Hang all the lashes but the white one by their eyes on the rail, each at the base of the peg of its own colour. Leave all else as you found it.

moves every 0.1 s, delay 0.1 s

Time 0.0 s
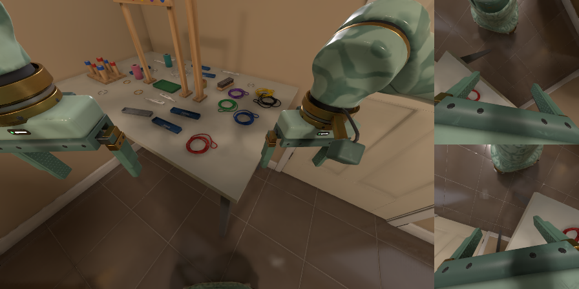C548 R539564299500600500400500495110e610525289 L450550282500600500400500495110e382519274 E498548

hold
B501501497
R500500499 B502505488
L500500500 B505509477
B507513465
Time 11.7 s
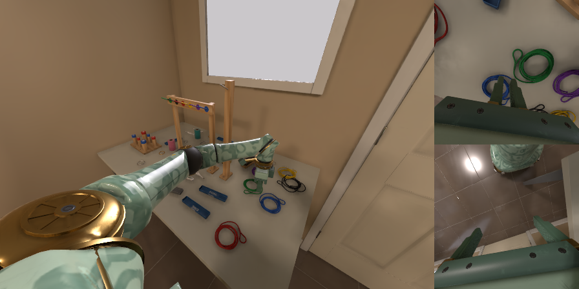C530 R588602251499600500432500573110e617547185 L545618364501600497531503595015e476563343 E548530

hold
L500499500
hold
hold
hold
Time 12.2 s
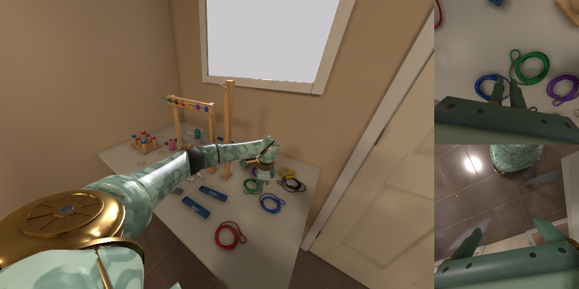C530 R588602251499600500432500573110e617547184 L546619365500600500524500597015e477563342 E548530

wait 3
L499503499499500494497
L499506500497501487500
L499508501496501482500
L500508502496501478500
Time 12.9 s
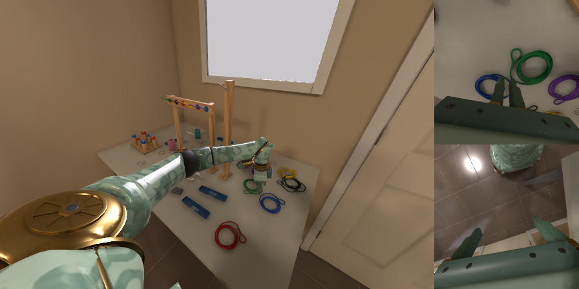C530 R588602251499600500432500573110e617547184 L546622365516599497525499597012e469568342 E548530

L500508502496501477500
L499507502496501478500
L499507501497501484500
L499508500498501490500
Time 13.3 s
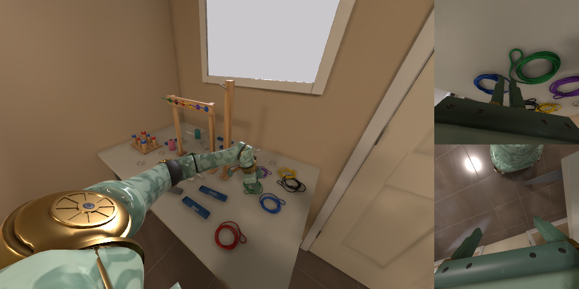C530 R588602251499600500432500573110e617547184 L545625366543590491525497597012e456576340 E548530

L500508500
L499508500
L500508500
L500507499
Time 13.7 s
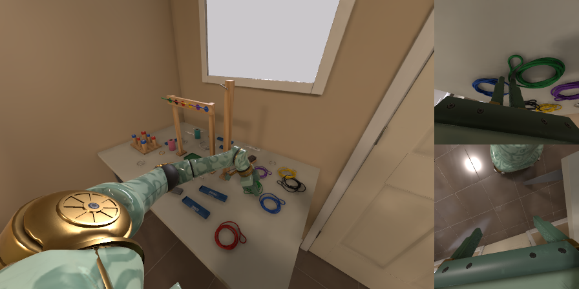C530 R588602251499600500432500573110e617547184 L545629366547588490526497597012e455579338 E548530

L500504499
hold
L499502500
hold
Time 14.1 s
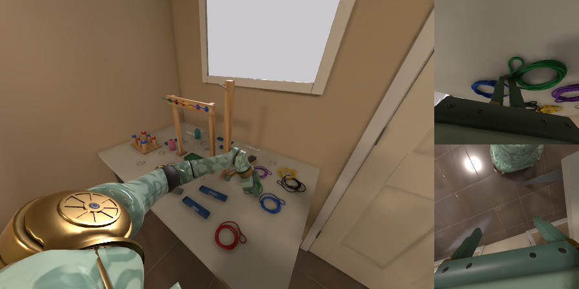C530 R588602251499600500432500573110e617547185 L546629366547588490526497597012e455579338 E548530

hold
L497502501501499506500
L495502502501499512500
L493502502503500518500
L492502503504500521500
